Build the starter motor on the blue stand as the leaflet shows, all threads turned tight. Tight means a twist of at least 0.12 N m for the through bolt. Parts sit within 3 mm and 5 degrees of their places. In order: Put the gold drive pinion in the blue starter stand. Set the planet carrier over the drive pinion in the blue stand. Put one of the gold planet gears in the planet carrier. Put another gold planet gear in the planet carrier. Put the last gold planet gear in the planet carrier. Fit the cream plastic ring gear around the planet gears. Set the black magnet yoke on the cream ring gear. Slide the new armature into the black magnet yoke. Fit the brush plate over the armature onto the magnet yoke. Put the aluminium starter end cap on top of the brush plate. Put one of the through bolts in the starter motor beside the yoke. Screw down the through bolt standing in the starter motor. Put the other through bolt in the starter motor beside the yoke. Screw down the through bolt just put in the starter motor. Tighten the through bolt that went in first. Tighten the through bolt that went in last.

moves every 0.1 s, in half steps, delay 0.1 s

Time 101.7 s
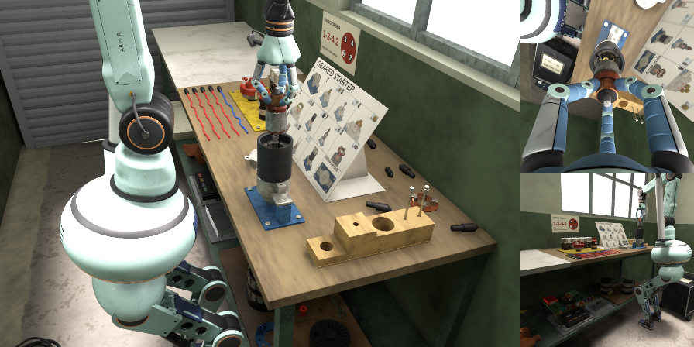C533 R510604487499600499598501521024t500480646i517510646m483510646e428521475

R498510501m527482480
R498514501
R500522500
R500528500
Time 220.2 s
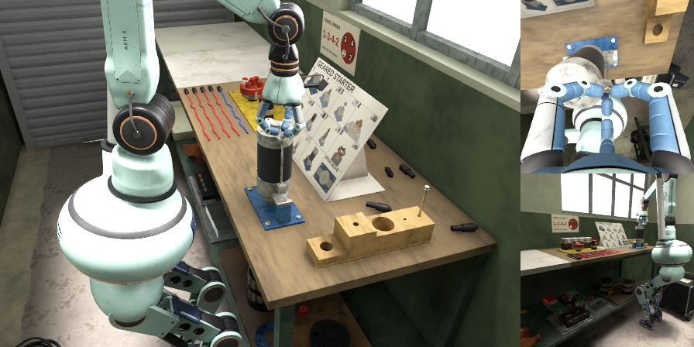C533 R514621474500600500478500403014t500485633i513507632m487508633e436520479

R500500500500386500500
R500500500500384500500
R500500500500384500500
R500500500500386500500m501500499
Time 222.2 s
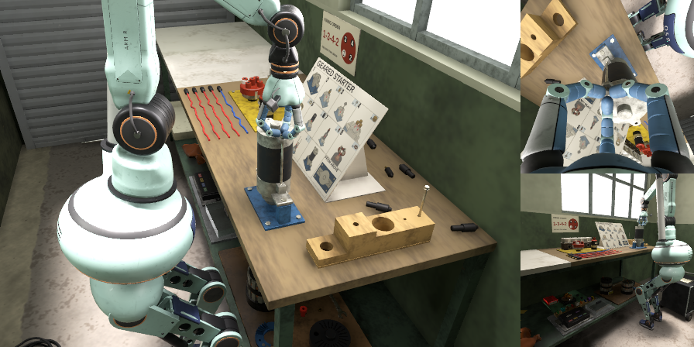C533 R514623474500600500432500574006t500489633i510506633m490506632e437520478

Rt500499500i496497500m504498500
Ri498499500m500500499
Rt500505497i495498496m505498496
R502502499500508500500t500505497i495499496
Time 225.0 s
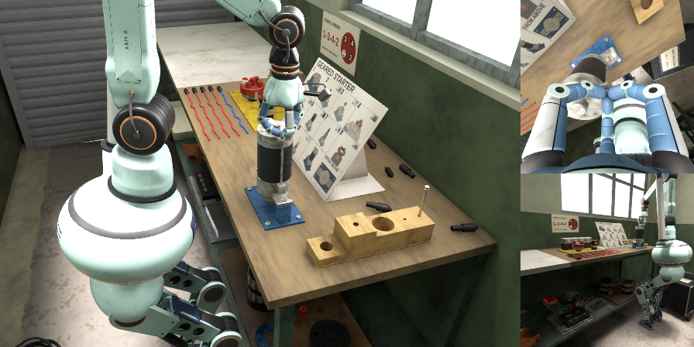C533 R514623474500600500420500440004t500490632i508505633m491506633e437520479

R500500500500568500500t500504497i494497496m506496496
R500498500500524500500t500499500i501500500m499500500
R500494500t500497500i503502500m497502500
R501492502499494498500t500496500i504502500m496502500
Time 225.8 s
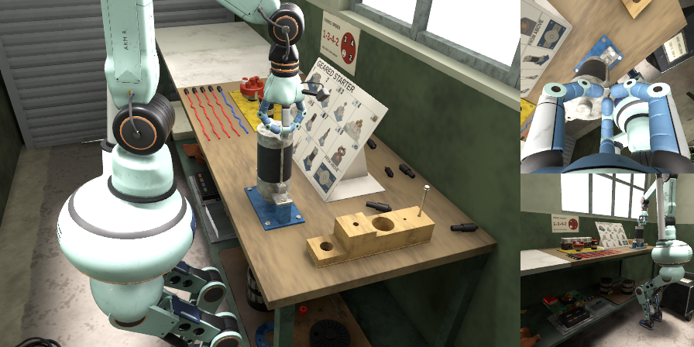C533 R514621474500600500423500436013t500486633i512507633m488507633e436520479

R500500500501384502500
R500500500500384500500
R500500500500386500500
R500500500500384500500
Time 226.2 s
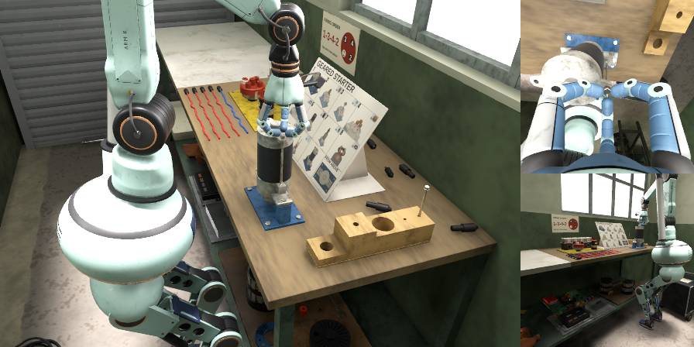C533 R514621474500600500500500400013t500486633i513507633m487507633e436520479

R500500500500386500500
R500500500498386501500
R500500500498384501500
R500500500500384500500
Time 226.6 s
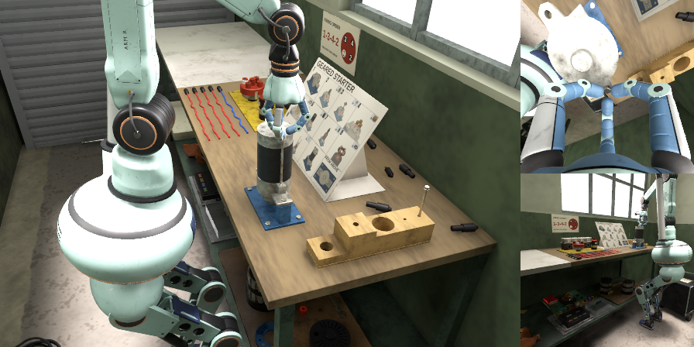C533 R514621474500600500577500436013t500486633i513507633m487507633e436520479

R500500500500386500500
R500500500500386500500
R500500500500386500500
R500500500498384501500
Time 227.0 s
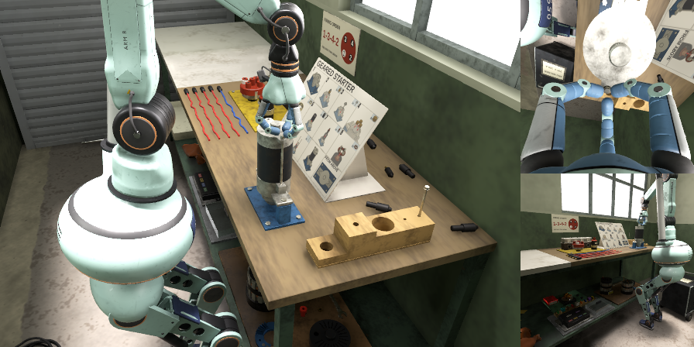C533 R514621474500600500599499517013t500486633i513507633m487507633e436520479

R500500500498384501500
R500500500500384500500
R500500500500386500500
R500500500498386501500
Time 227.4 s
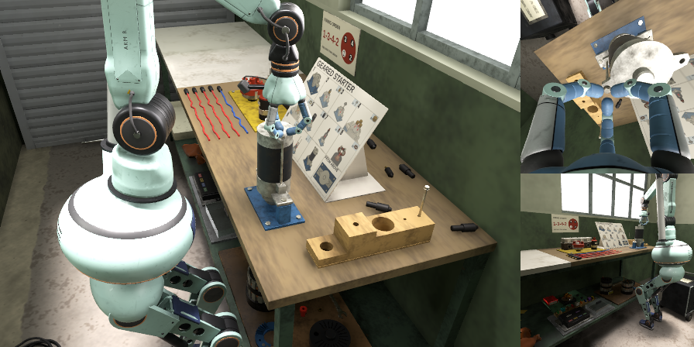C533 R514621474500600501550499587013t500486633i513507633m487507633e436520479

R500500500498386501500
R500502500500384500500
R500504500500384500500
R500508500498394501500t500505500i496498500m504497500
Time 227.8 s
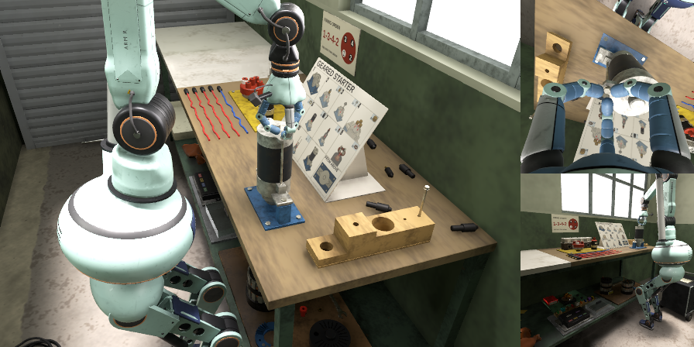C533 R514622474500600500476500597013t500486633i513507633m487507633e436520479

R500508500500432500500
R500504500500476500500t500505500i495498500m505497500
Rt500505500i495497500m505497500
Rt500500499i499499499m502499499
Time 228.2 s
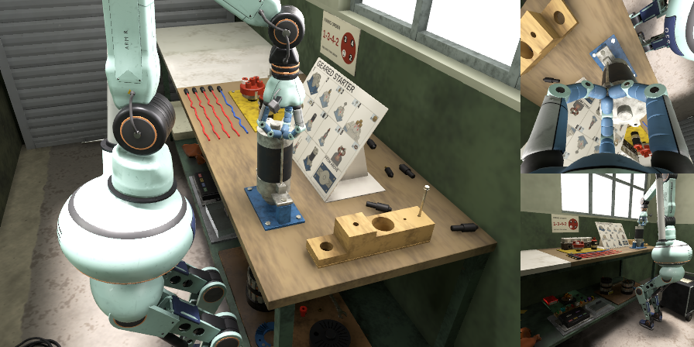C533 R514623474500600500431500573005t500490633i509505633m491505633e437520479

R500502500t500503497i495497496m505497495
hold
R500502500500508500500
R500502500500548500500i495497496m506497496
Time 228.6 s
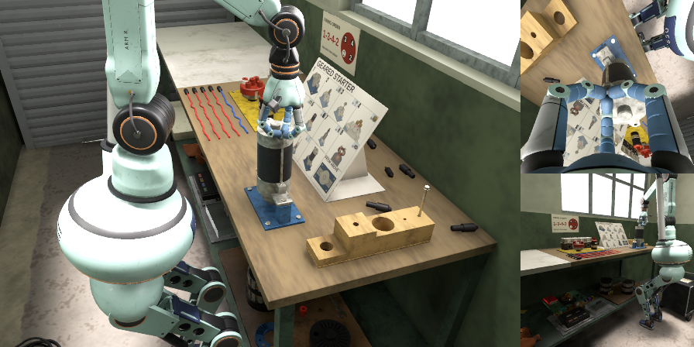C533 R514623474500600500431500573004t500490632i509505633m491505633e437520478

R500502500500592500500t500504498i494497496
R500502500502612499500t500505497i494496495m507496495
R500502500502616499500
R500502500500616500500t500506496i492496494m508495494
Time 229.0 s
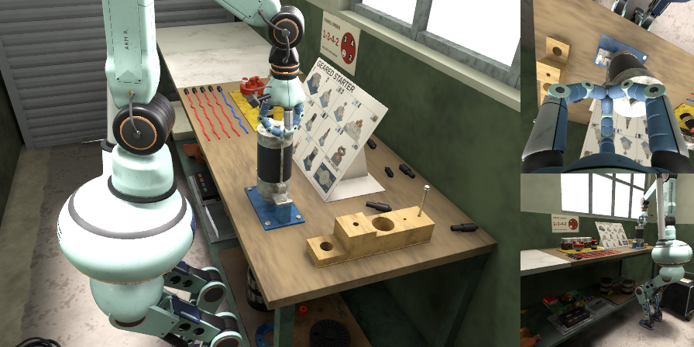C533 R514623474500600500492500600004t500490632i509505633m491505633e437520479

R500502500500618500500i491495493m509495493
R500502500500616500500
R500502500500618500500t500507495i490494492m510494492
R500502500500616500500
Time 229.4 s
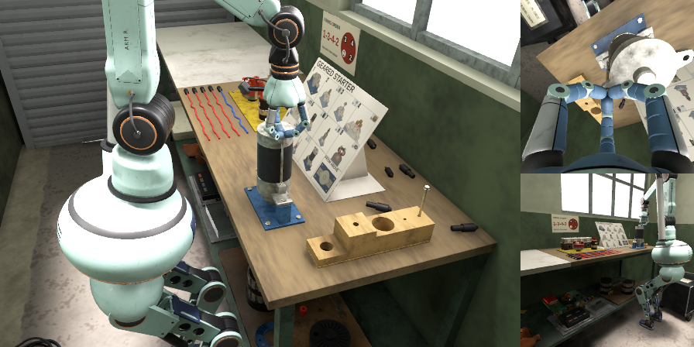C533 R514623474500600500564500577004t500490632i509505633m491505633e437520478

R500502500502614499500t500508494i489493491m512493491
R500502500502616499500
R500502500500618500500t500509494i487493490m513492490
R500502500500616500500t500510493i487492489m514492489
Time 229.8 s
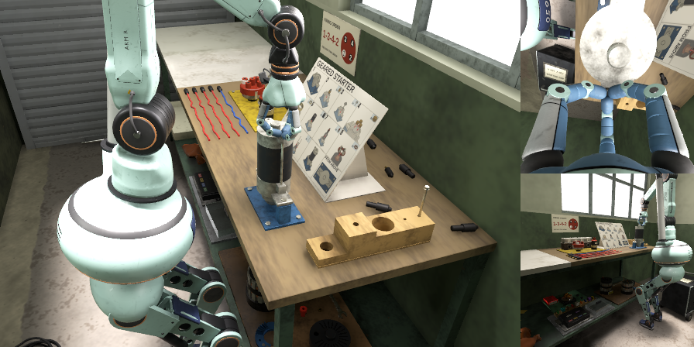C533 R514623474500600500600500490004t500490632i509505633m491505633e437520479

R500502500502616499500
R500502500502616499500t500511492i486492487m515491487
R500502500500616500500i485491487
R500502500500616500500t500512491i484491486m516491486
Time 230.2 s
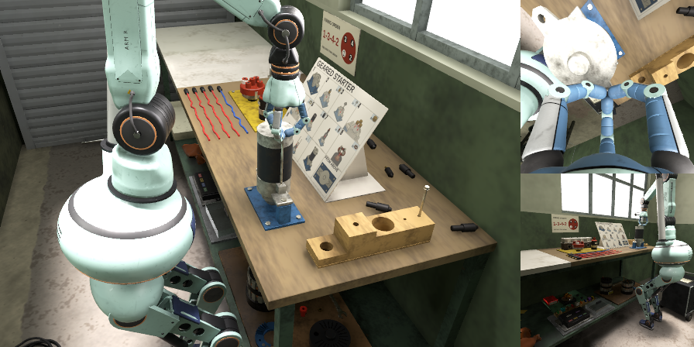C533 R514623474500600500557500418004t500490632i509505633m491505633e437520479

R500502500500618500500
R500502500500616500500t500513491i483490485m517490485
R500502500500616500500t500513490i483490484m518489484
R500502500500616500500i482489483m518489483
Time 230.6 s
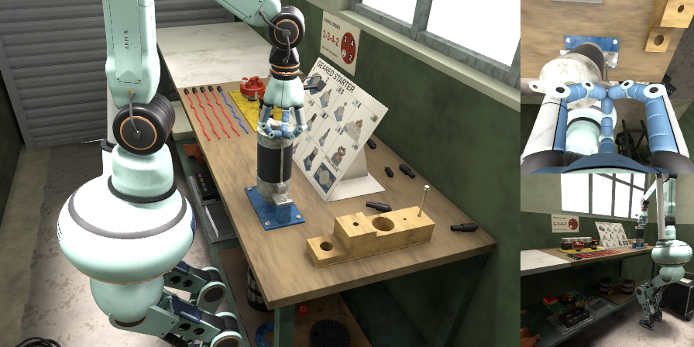C533 R514623474500600500483500401004t500490632i509505633m491505633e437520478

R500502500500618500500t500514489i481489482m519489482
R500502500500616500500
R500502500500608500500t500511492i485491487m516491487
R500500500500568500500t500504497i494497496m506497496
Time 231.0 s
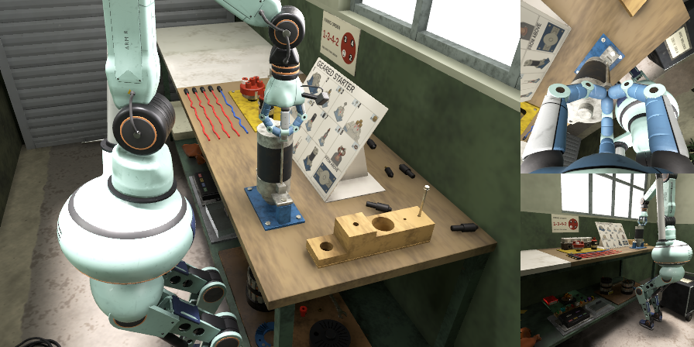C533 R514623474500600500409500458004t500490632i509505633m491505633e438520478

R500498500500524500500t500499500i501500500m499500500
R500494500t500497500i503502500m497502500
R500492500499492498500t500496500i504502500m496502500
R500494500499452498500t500496500
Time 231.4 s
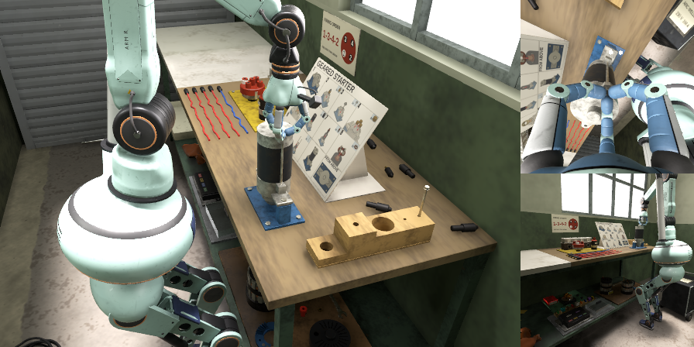C533 R514622474500600500403500477007t500489632i510506632m490506633e437520479

R500498500500408500500
R500500500498388501500
R500500500498384501500
R500500500500386500500
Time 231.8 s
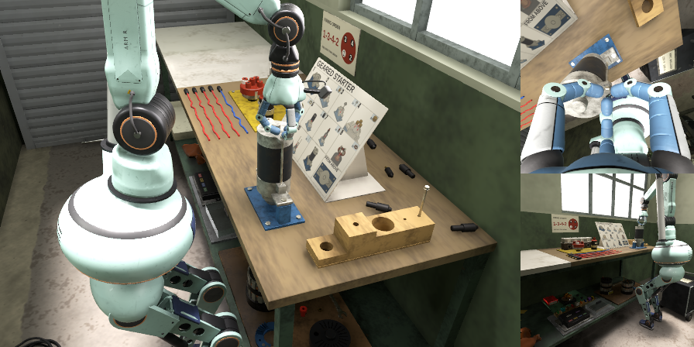C533 R514622474500600500439500421013t500485632i513507633m487507633e436520478

R500500500501384502500
R500500500500386500500
R500500500500386500500
R500500500500384500500
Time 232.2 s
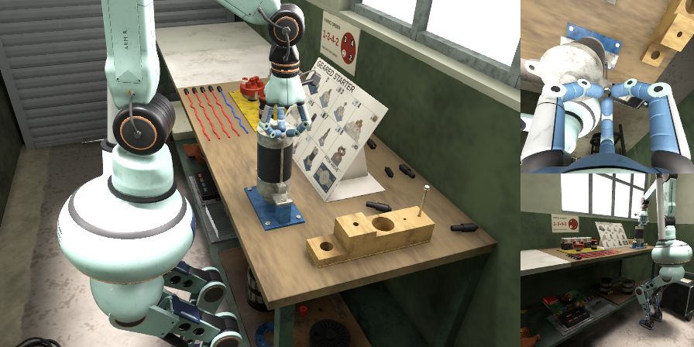C533 R514622474500600500510500401013t500485632i513507633m487507633e437520479

R500500500500384500500
R500500500498386501500
R500500500498384501500
R500500500500386500500
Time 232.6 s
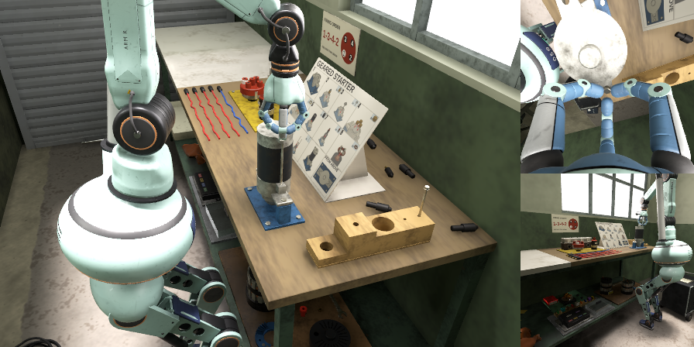C533 R514622474500600500589500454013t500485632i513507633m487507633e436520478

R500500500500386500500
R500500500500384500500
R500500500498384501500
R500500500498386501500
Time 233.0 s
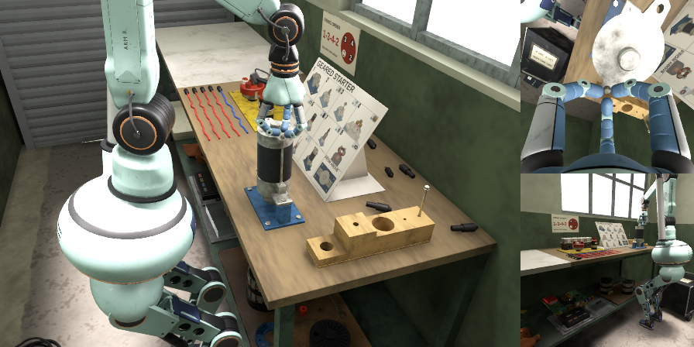C533 R514622474500600500593499537013t500485632i513507633m487507633e436520479

R500500500500384500500
R500500500500384500500
R500500500498384501500
R500500500498382501500
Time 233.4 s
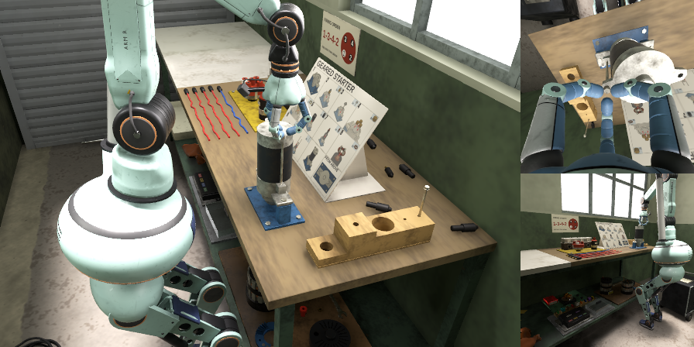C533 R514622474500600500531500595013t500485632i513507633m487507633e436520479

R500502500500384500500
R500504500500386500500
R500508500498394501500t500505501i495498500m505498500
R500508500500434500500
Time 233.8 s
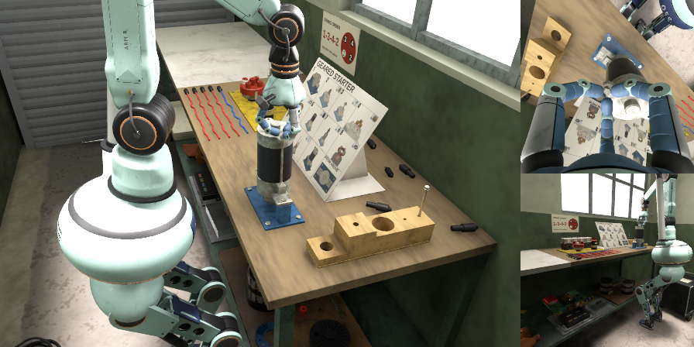C533 R514622474500600500456500590013t500485632i513507633m487507633e437520479

R500504500500476500500t500505500i495498500m505498500
Ri495497500m505497500
R500502500t500504497i495497496m505497496
hold
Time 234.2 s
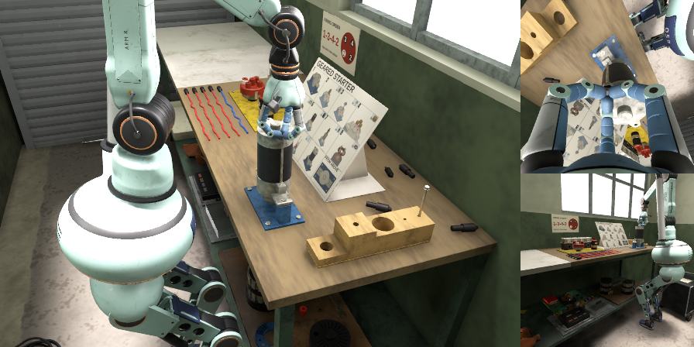C533 R514623474500600500431500573005t500490633i509506634m491505634e437520478

hold
R500502500500548500500
R500502500500598500500t500503498
R500502500500616500500i495496496
R500502500502616499500t500504498m506496496
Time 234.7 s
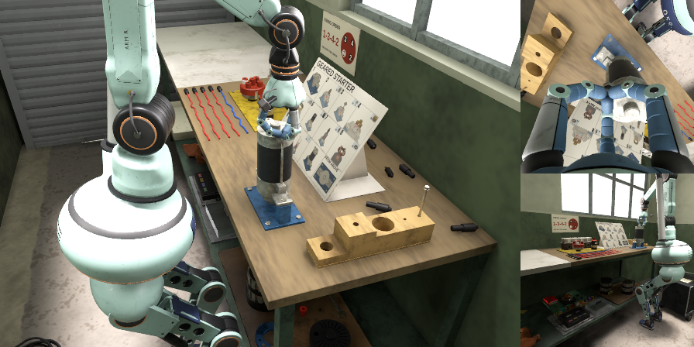C533 R514623474500600500461500592004t500490632i509506633m491505633e437520478

R500502500502614499500
R500502500500616500500t500505497i493495495m507496495
R500502500500614500500i492495494m508495494
R500502500500614500500
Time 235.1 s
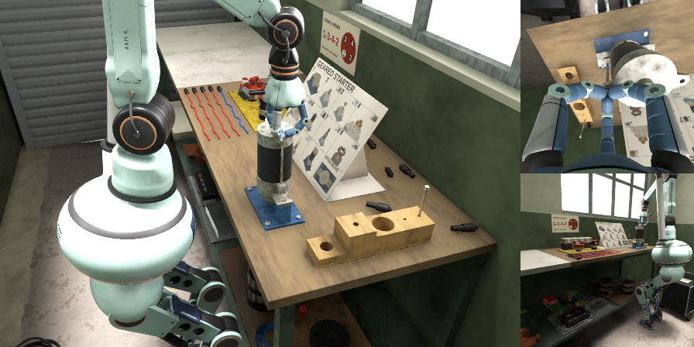C533 R514623474500600500546500589004t500490633i509506633m491505633e437520478

R500502500502616499500t500506496i491494493m509494493
R500502500502616499500
R500502500500614500500t500508495i490493492m511494492
R500502500500614500500i489493491m511493491
